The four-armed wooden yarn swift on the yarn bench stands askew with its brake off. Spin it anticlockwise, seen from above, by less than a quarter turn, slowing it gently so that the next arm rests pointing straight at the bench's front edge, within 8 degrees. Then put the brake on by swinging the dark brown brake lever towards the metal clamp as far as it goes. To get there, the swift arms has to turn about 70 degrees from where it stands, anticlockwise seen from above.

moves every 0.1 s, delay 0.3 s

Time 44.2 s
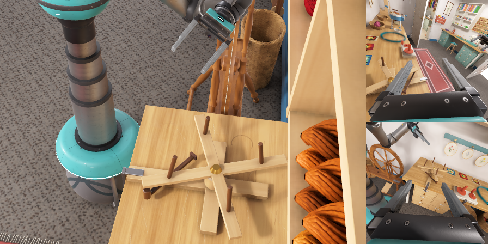C550 R395691453592539501508483402080e327699511 L510695465443524422420464548080e517725557

hold
L502502498501498499500
L506505494502496498500
L512511488504493497500
L518516483506488496500
L520519482508485494500
L519520483509485494500
L518521485509485494500
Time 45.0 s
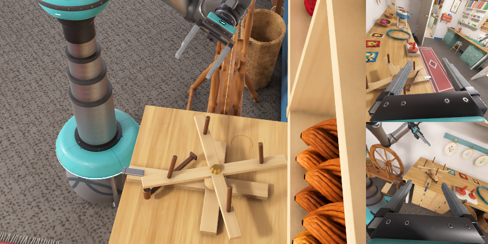C550 R395691453592539501508483402080e327699511 L514699462450529418415464539080e517724557

L517520487508484493497
L514520490508484493500
L511520492509484494500
L510520494509484494500
L508519497509484493496
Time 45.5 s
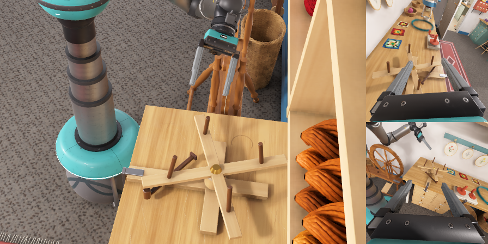C550 R395691453592539501508483402080e327699511 L524710453480547414404471507077e520721558

L505519500509484493500
L502519502508484494497
L499520505508485494500
L497520508509485494497
L494520511509484494500
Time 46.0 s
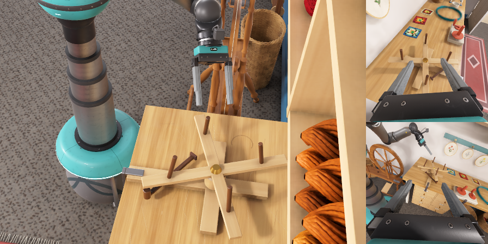C550 R395691453592539501508483402080e327699511 L528721451511562422405484474070e522719557

L491521514509484493500
L489521516508486494500
L488521516506488495500e514484488
L490519513505491496497e527464487
L495516509503494498500e524464487
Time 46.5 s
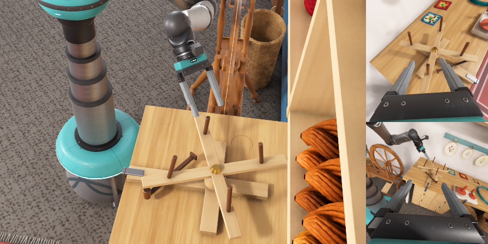C550 R395691453592539501508483402080e327699511 L525733457539570440416501446067e523719551

L497510504e514477492
L498505502
hold
hold
L500500499501500500500
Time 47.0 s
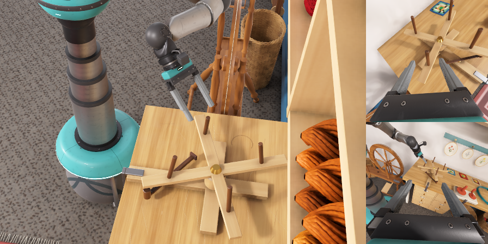C550 R395691453592539501508483402080e327699511 L521741462549571450423509437064e532707545

hold
hold
L502503498500500500494
L505507495500500500481e502495498
L508512491e505490495
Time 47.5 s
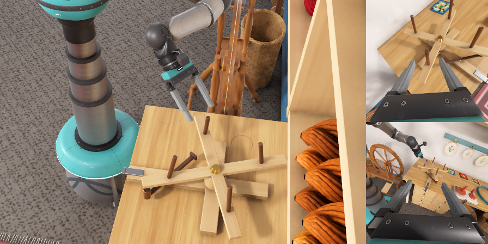C550 R395691453592539501508483402080e327699511 L521741462549571450423509437064e533706545

L510515488500500500483e505489493
L510516488e504491492
L509513489499500500493e504491492
L506510492e503494495
L504506496e501496497
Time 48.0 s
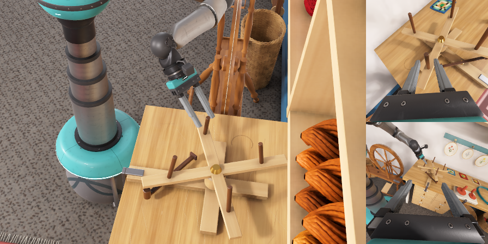C550 R395691453592539501508483402080e327699511 L525746457550571451423509436033e534703543

hold
L500501499
hold
L500500500500500500481
hold
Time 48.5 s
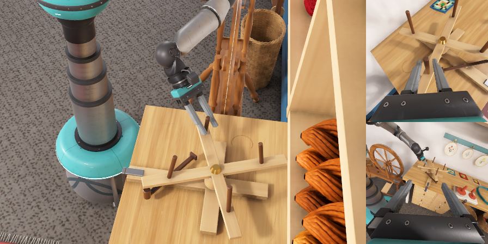C550 R395691453592539501508483402080e327699511 L527750454550571450423509436029e535700540

hold
hold
L500500500500500500497
hold
hold
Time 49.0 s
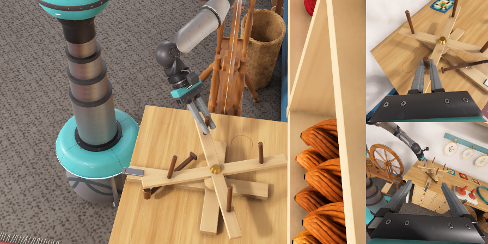C550 R395691453592539501508483402080e327699512 L527750454549571450423509436012e535700540

hold
L496500499
L491500498500499501500e500499491
L483500495499498502500e500498483
L477500491498498503500e497501477
L474500486498497503500e493505471
L473500482497496503500e490507467
L474500478496495503500e488508467
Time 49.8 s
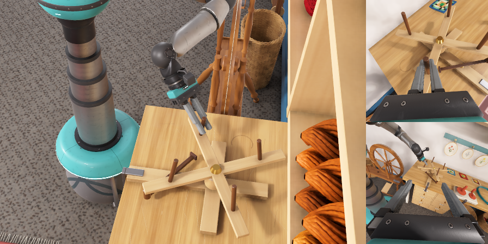C550 R395691453592539501508483402080e327699511 L523750453549571450425507435012e535700536

L476499477497495503500e486508468
L480499476497496503500e486506472
L483499476497497503500e487504476
L487499478497498502500e489503481
L490499481498499502500e490502484
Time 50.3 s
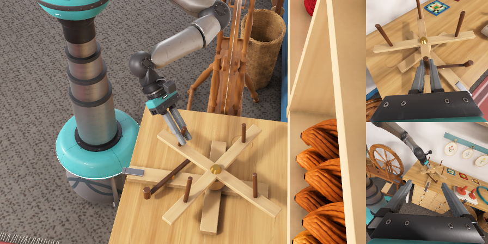C550 R396691453592539501508483402080e327699511 L510750443550571450431498428011e529704519

L493499485499499501500e493501488
L495499488499500501500e494500491
L497499491499500501500e496500495
L498499495e497500496
L498499498
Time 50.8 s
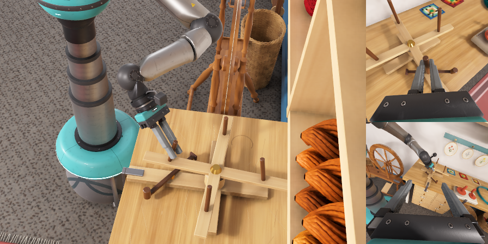C550 R396691453592539501508483402080e327699511 L505750432551570450436491424012e523706509

hold
hold
L499499500501501500517
hold
hold
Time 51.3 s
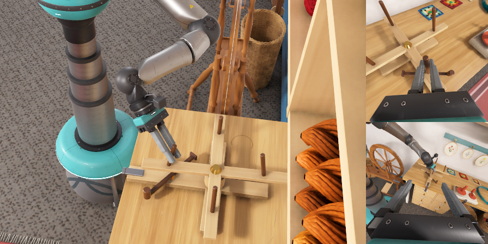C550 R396691453592539501508483402080e327699512 L504750430550570449436490424012e522706507

hold
L499498502500499500506
L495493504
L487489504500497499508e493498488
L476486502501493497500e480500474
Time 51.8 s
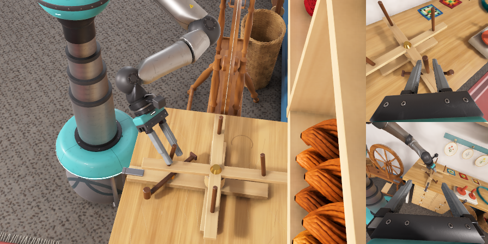C550 R396691453592539501508483402080e327699511 L504750430550570449436490424033e522706507

L469489497501489495500e465504464
L467500490501486494500e454505460
L471511484501485494500e450502462
L476520479501485494500e449498467
L483526478501488495500e453495473
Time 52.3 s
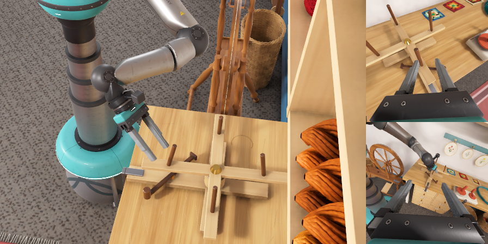C550 R395691453592539501508483402080e327699511 L493745430559568457446494416043e514706497

L491529480500491496500e461495482
L499530483500494498500e470497489
L504528487e481499494
L506524491500500500500e489499497
L507519494e494498498
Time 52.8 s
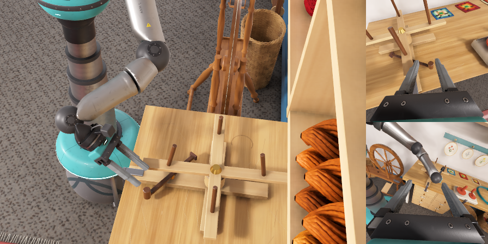C550 R395691453592539501508483402080e327699511 L483756420573562473466500406043e488706480

L506513495e497498499
L504509497e498499500
L503505499e500499500
Le501499500
hold
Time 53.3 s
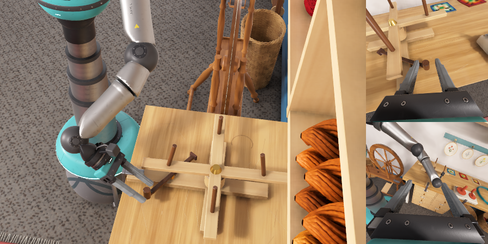C550 R395691453592539501508483402080e327699511 L486768415575562475468500405043e481705478

hold
L500501501500500500482
L500501502500500500460
L500500502500500500460
L500500501500500500467
hold
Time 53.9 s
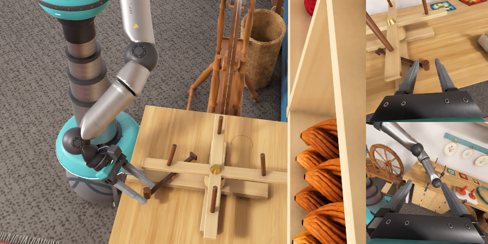C550 R395691453592539501508483402080e327699511 L487769415575562475468500405042e480704478

hold
hold
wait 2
L497500501500498501500e496495497
L495500505500495501500e493494496
L490500512500491501500e487496496
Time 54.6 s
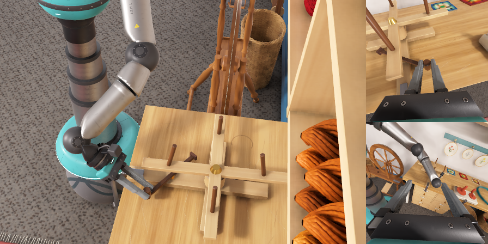C550 R395691454592539501508483402080e327699511 L487769416575562475468500405019e481705478

L486500519500488501500e484497496
L487500523500488501500e490496497
L490500524500493501500e502495498
L493500525500497502500e512494499
L496500526500501502500e518496501
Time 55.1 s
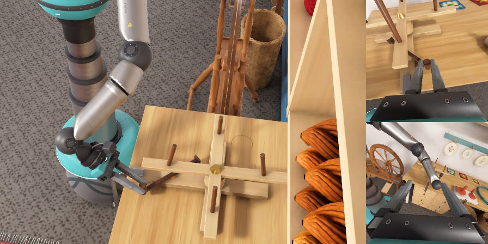C550 R395691453592539501508483402080e327699512 L483769420577562484480500402019e477702476

L500500523500504501500
L502500520500506501500
L504501516501506501500
L505501512500506500500
L505501509500504500500
